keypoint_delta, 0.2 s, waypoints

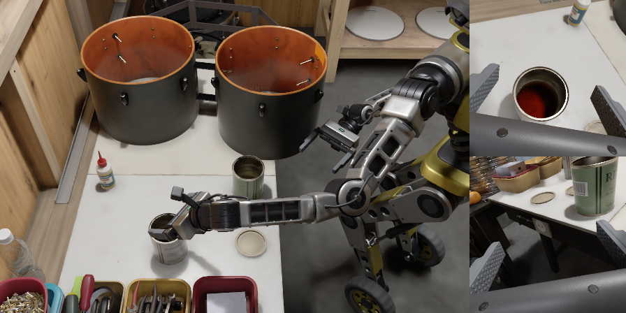R 248 1090 965, -68 18 -72, -73 0 69, 110. L -156 990 691, -65 62 43, 55 0 83, 110. Camera 1164, 0 75 66, 100 0 0

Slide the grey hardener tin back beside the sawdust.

L508469495500500500500500500
